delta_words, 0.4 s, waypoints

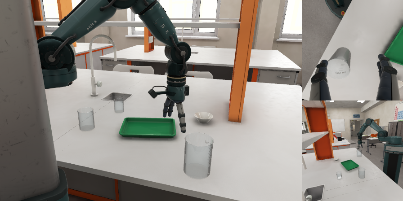R 78 327 704, 0 100 0, -33 0 94, 106, tips 0 -63 122, 10 62 123, -10 62 123. Camera 503, 0 34 94, 100 0 0

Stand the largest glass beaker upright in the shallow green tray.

R right 43 up 1 near 36 cw 5i500500500m500500500
